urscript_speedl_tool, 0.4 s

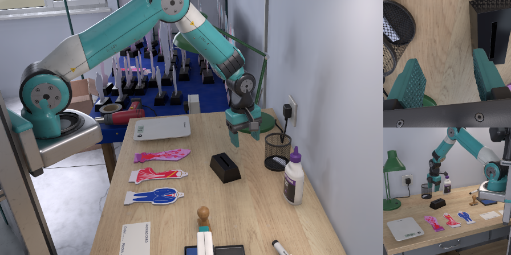R 124 569 970, 7 100 2, -93 7 -36, 60. Camera 686, -3 47 88, 100 7 0

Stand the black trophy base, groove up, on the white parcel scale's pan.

speedl(in_tool([-0.029, 0.135, 0.086, -0.12, 0.00, 0.00]), a=5)
rq_move(34)
